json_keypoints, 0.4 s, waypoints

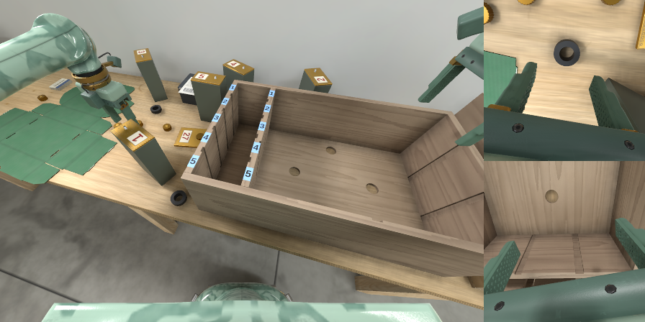R 451 -381 237, 0 1 -100, 100 -6 -1, 110. L 596 352 97, 0 -1 -100, -38 -93 1, 62. Base. Head 0 54. Camera 195 0 450, 58 0 -81, 0 -100 0
{"right": {"points": [451.8, -382.1, 357.4, 386.4, -376.6, 237.7, 516.1, -384.5, 237.1]}, "left": {"points": [596.3, 352.6, 216.6, 580.7, 313.8, 97.0, 611.4, 389.3, 96.3]}, "base": [0.0, 0.0, 0.000], "head": [0.000, 0.951]}

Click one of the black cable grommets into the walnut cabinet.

{"left": {"points": [594.7, 348.3, 135.2, 579.1, 309.4, 15.6, 609.8, 385.0, 14.8]}}
